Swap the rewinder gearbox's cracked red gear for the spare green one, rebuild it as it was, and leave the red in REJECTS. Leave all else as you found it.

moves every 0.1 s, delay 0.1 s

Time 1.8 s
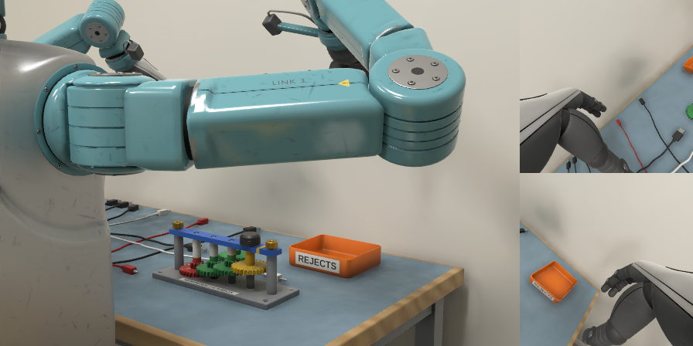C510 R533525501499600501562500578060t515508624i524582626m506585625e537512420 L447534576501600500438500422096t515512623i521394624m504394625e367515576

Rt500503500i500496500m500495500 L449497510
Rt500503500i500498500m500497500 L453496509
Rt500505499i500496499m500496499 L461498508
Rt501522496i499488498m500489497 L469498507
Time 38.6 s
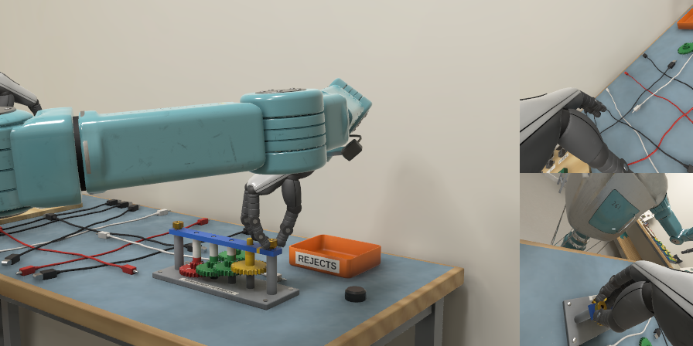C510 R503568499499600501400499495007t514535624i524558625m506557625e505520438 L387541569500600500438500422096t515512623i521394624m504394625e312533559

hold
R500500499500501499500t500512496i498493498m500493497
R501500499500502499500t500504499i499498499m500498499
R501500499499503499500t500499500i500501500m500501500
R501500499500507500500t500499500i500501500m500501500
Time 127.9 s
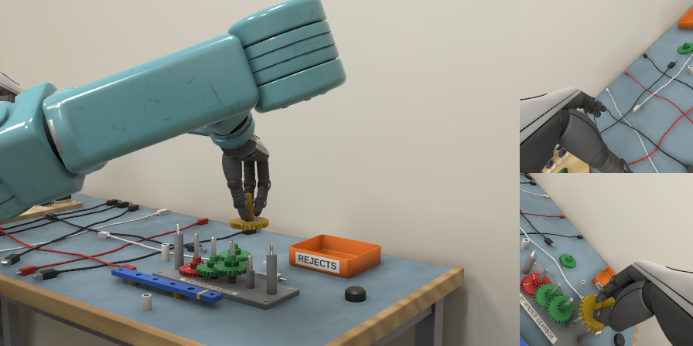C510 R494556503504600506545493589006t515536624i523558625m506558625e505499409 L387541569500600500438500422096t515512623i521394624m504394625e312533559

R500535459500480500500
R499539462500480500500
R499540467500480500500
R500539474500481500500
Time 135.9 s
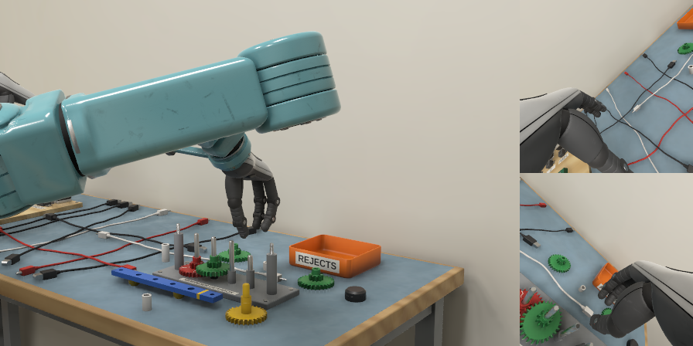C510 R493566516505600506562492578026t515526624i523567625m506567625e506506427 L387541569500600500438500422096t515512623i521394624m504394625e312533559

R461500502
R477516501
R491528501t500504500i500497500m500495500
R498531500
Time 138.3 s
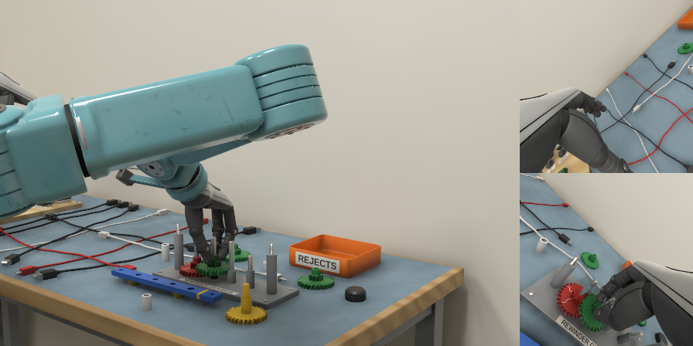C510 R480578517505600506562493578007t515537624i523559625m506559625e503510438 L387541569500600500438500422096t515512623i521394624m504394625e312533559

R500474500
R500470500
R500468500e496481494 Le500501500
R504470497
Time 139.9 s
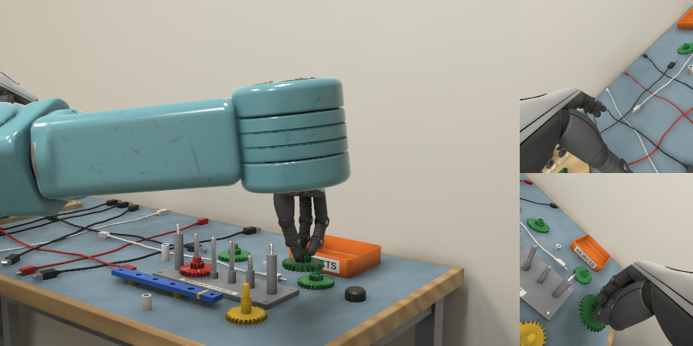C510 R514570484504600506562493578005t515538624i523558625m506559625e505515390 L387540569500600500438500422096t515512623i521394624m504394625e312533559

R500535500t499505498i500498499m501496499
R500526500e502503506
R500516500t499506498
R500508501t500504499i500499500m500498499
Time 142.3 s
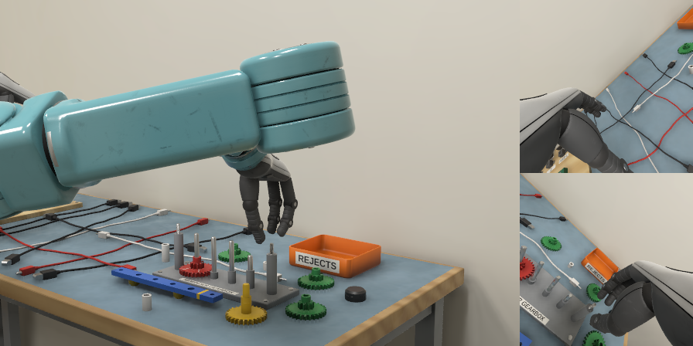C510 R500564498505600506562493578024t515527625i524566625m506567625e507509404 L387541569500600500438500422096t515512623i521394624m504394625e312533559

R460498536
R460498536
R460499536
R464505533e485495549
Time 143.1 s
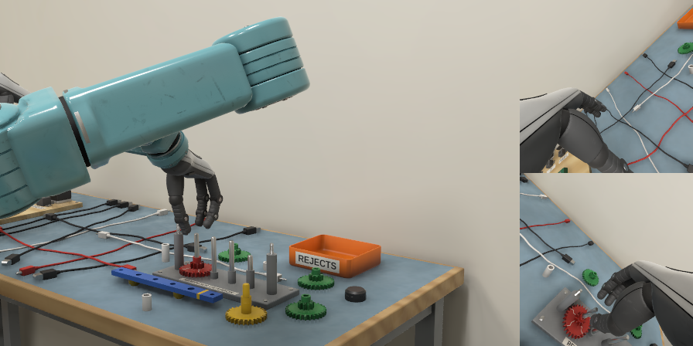C510 R472569523505600505562493578024t515527625i524566625m506567625e499503445 L387541569500600500438500422096t515512623i521394624m504394625e312534559

R501530499
R500523500t500506500i500496500m500495500
R500516500t500505500i500496500m500495500
R500508500t500505500i500496500m500495500
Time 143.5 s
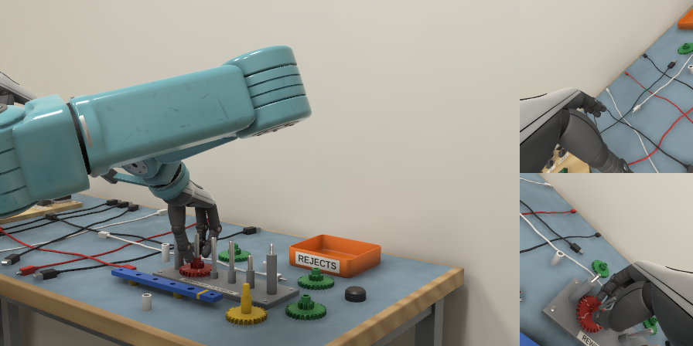C510 R472580523504600505563493578013t515534625i524562625m506561625e500510447 L387541569500600500438500422096t515512623i521394624m504394625e312534559

Rt500505500i500495500m500495500
Rt500501499i500495500m501500500
Rt500503499i499499500m500498499
Rt500508497i499498499m500496498
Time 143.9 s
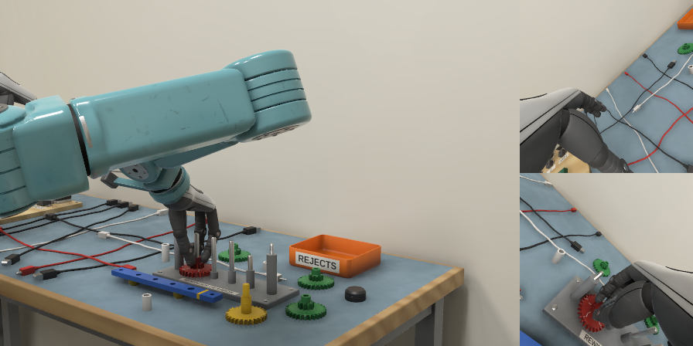C510 R473581523504600506563493578007t516536625i525558626m506558626e500511447 L387540569500600500438500422096t515512623i521394624m504394625e312534559

Rt501514496i498497498m500494497
Rt501515495i499495498m500493497
R500497500e499496500
R500490500i499494498e498490499
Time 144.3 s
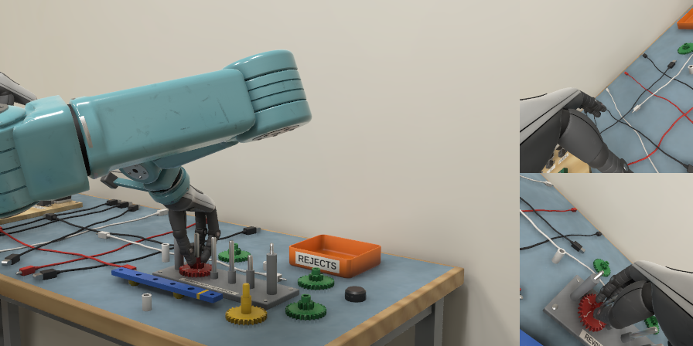C510 R472581523504600505563493578005t516538624i524558625m506558625e500511447 L387541569500600500438500422096t515512623i521394624m504394625e312534559

R500481500t500508498i499496499m500495498
R500473500t501509497m500494498
R500469501t501510496i499495498
R500467501
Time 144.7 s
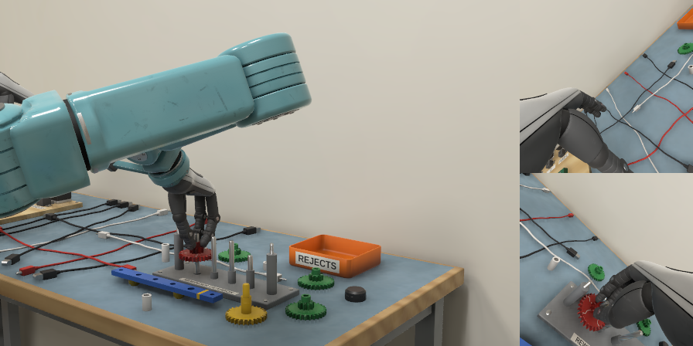C510 R472573523504600505563493578005t516538624i524559625m506558625e499507446 L387541569500600500438500422096t515512623i521394624m504394625e312533559

R502467501t500512496i499494498m499494497
R507468503e497482492
R518476507
R535491512m500494497
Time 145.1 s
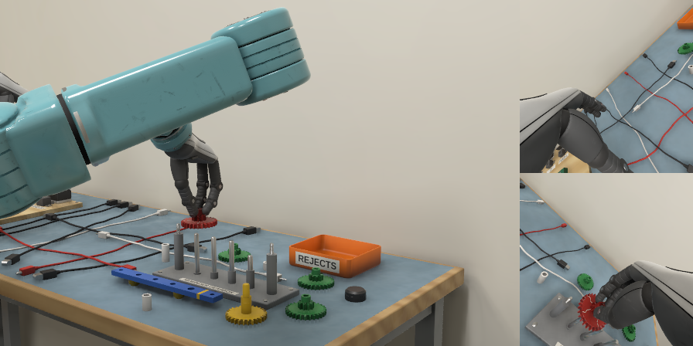C510 R474560524504600506562493578004t516539624i524559625m506557625e499500443 L387541569500600500438500422096t515512623i521394624m504394625e312533559

R547504515500500499500
R552510517
R552510517
R552510517e503512501
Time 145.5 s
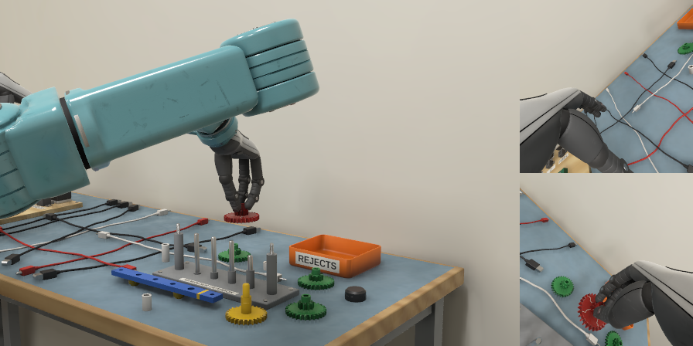C510 R494561530504600505563493578004t516539624i525559625m506557625e501503440 L387541569500600500438500422096t515512623i521394624m504394625e312533559

R552510517e501511505
R551510518e499511509
R548511517
R542512514
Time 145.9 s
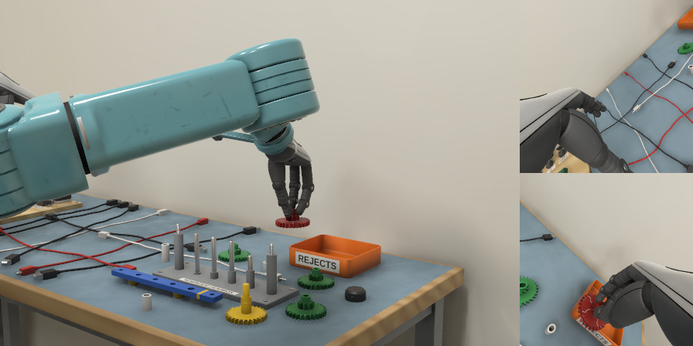C510 R515565537504600505562494578004t516539624i525559625m506557625e502508442 L387541569500600500438500422096t515512623i521394624m504394625e312534559

R531514511
R517516506
R506514503
R501508501
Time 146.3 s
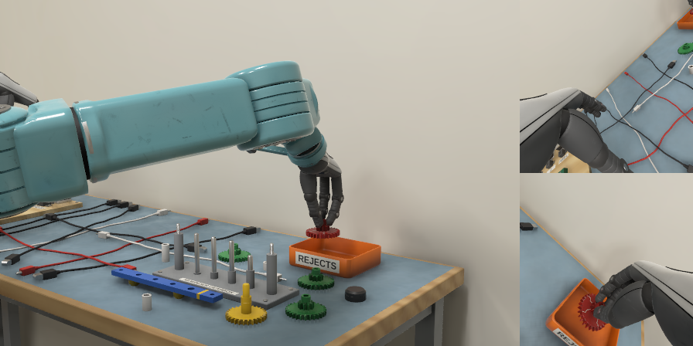C510 R526571540504600505562493578004t516539624i525559625m506557625e501514447 L387541569500600500438500422096t515512623i521394624m504394625e312534559

hold
R500500500
hold
R500501500t499511496i498493497
R500507500
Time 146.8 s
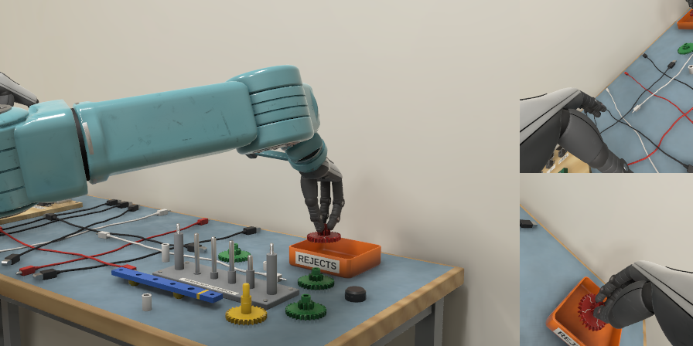C510 R526572540504600505562493578004t516539624i525559625m506557625e501515447 L387541569500600500438500422096t515512623i521394624m504394625e312534559

R500515500
R500521500
R500523500
R499518500e499506503
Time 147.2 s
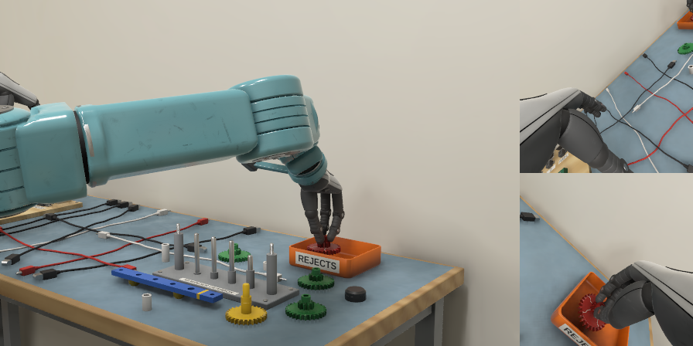C510 R526579540504600505563493578004t515539624i524558625m506557625e501518447 L387541569500600500438500422096t515512623i521394624m504394625e312534559

R500512500t500509497i499495498m500495497
R500505500t500503499i500498499m500498499
R500502500500499500500t500499500i500501500m500501500
Ri500501500m500501500
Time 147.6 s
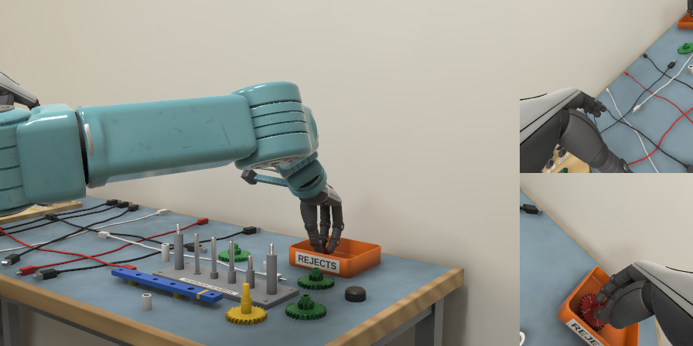C510 R526583541505600505562493578005t516538624i525559625m506558625e500520448 L387540569500600500438500422096t515512623i521394624m504394625e312533559

Rt500498500i500502500m500502500
Rt500498500i500502500m500502500
Rt500493500i500505500m500505500
Rt500489500i499509500m500509500
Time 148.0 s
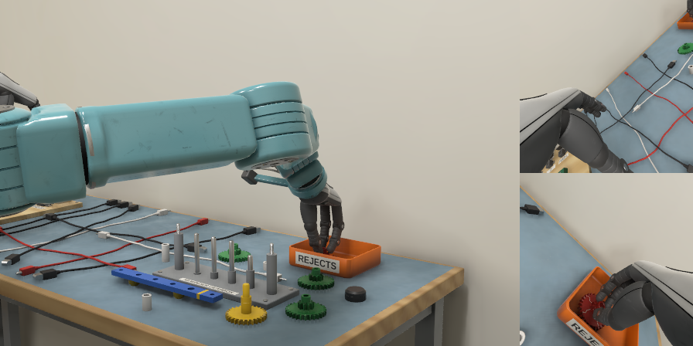C510 R526583541505600505562493578010t515536624i525562625m506560625e501520448 L387541569500600500438500422096t515512623i521394624m504394625e312533559

Rt500491500m500509500
Rt500495500i499503500m501504500
R500497500t500499500i500498500
R500490500m500499500
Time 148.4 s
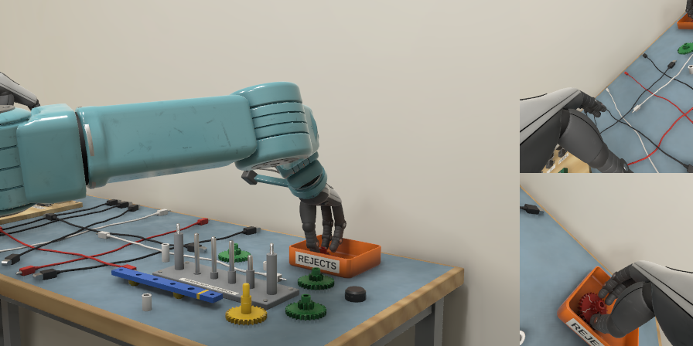C510 R526583541505600505562493578027t515527624i524569625m506568625e501520448 L387541569500600500438500422096t515512623i521394624m504394625e312533559

R499482500m500499500
R496476501
R487478504
R471485508
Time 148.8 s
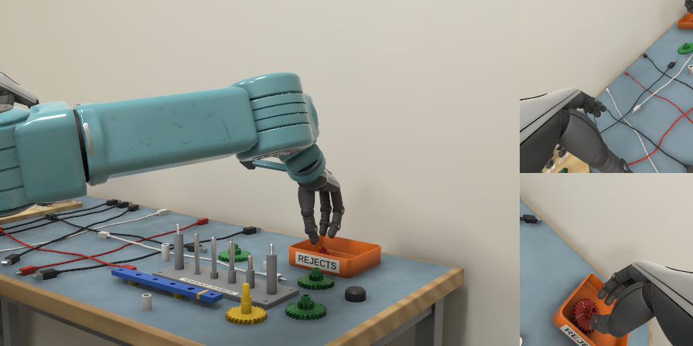C510 R525576541505600506562493578025t515527624i524566625m506567625e501517447 L387540569500600500438500422096t515512623i521394624m504394625e312533559

R458492512e492487511
R451495514
R449497514500501500500
R449499514
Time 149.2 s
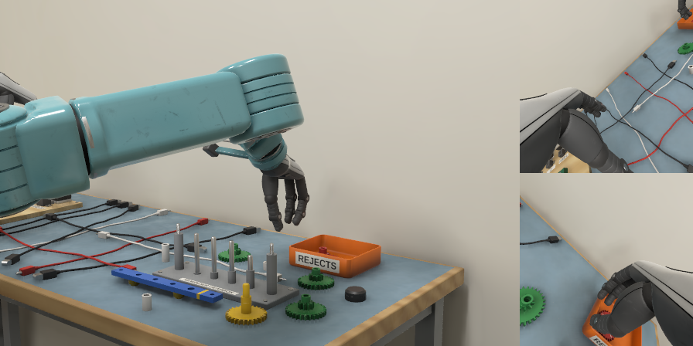C510 R508572546505600506562493578025t515527624i524566625m506567625e498512451 L387540569500600500438500422096t515512623i521394624m504394625e312533559

R453500513
R460503511e486498519
R471508508e488499516
R484514505
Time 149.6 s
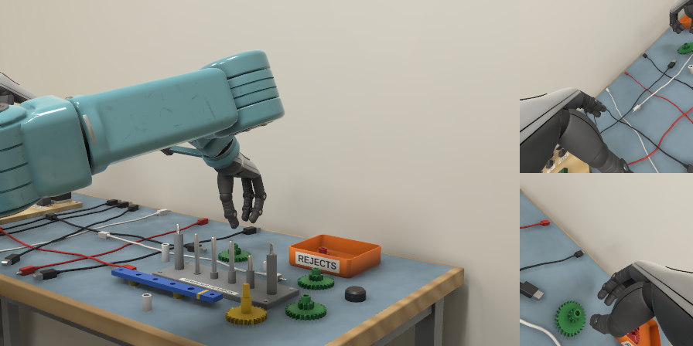C510 R490573551505600506563493578025t515527624i524566625m506567625e492511459 L387541569500600500438500422096t515512623i521394624m504394625e312533559

R494514502
R499508500
hold
hold
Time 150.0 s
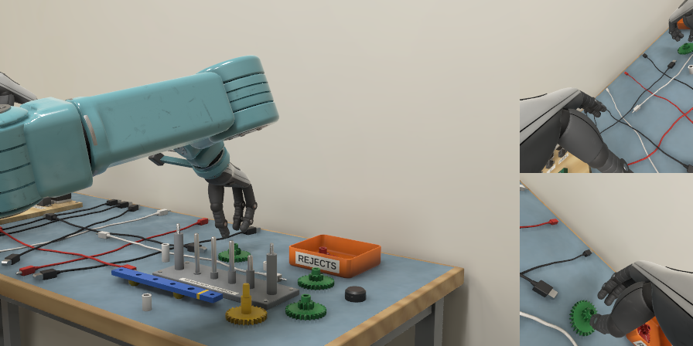C510 R487577552505600506563493578025t515527624i524566625m506567625e491513462 L387540569500600500438500422096t515512623i521394624m504394625e312534559

hold
R501505501
R502511502t500502500i500499500m500498500
R501515501t500504500i500497500m500495500
R501515500500500501500t500504500
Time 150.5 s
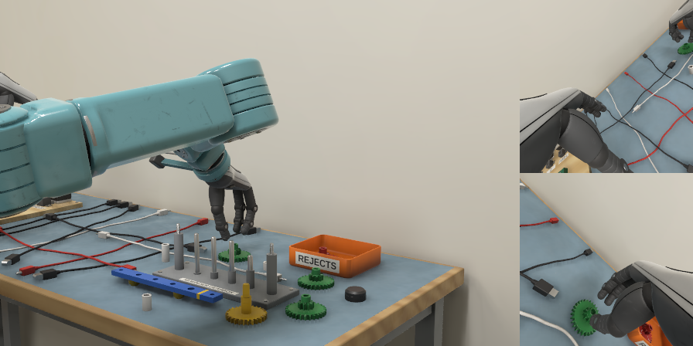C510 R487579552505600506563493578024t515527624i524566625m506567625e491514462 L387540569500600500438500422096t515512623i521394624m504394625e312534559

R500512500t500504500i500497500m500495500
R501508500t500504500i500497500m500495500
R500504500t500504500i500496500m500495500
Rt499504500m500495500
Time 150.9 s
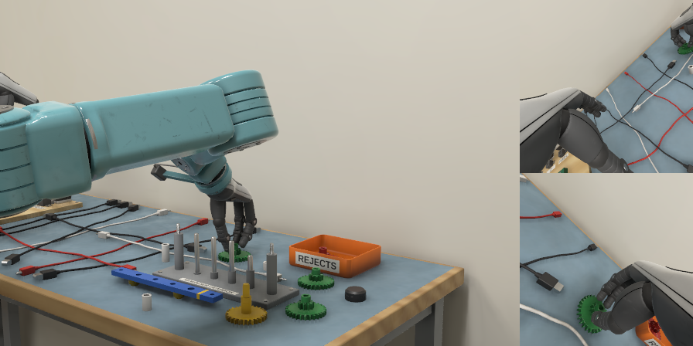C510 R487584552504600506563493578014t516532624i524563625m506560625e491518463 L387541569500600500438500422096t515512623i521394624m504394625e312534559

Rt499499500i500496500m500501500
Ri500496501m500501500
hold
Ri500495500
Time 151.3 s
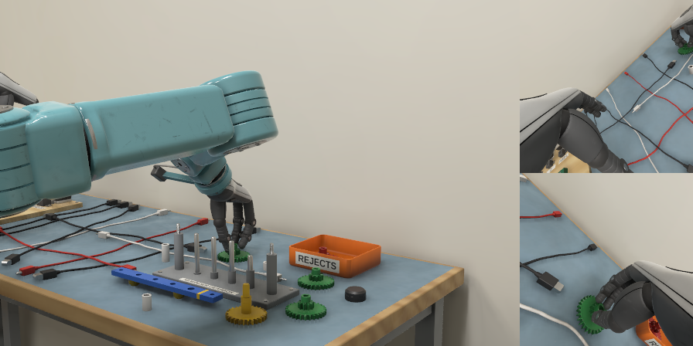C510 R487584552504600506563493578012t515532625i524558625m507560626e491518463 L387541569500600500438500422096t515512623i521394624m504394625e312534559

Ri500495500
Rt501505499i499497499m500497499
Rt501507498i499497498
hold
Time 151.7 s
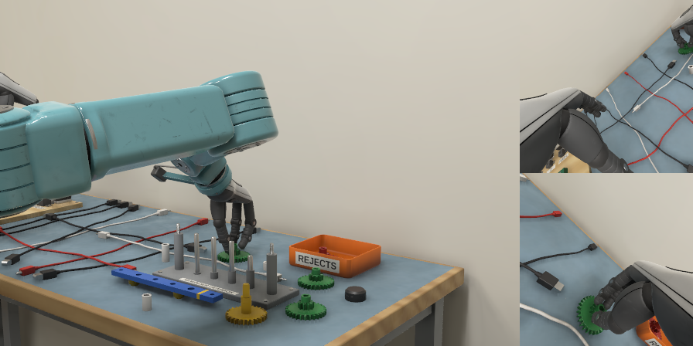C510 R487584552504600506563493578010t515532624i524555626m507559625e491518463 L387541569500600500438500422096t515512623i521394624m504394625e312534559

Rt501508498i499496498m499495498
Rt501509498
Rm500494498
hold
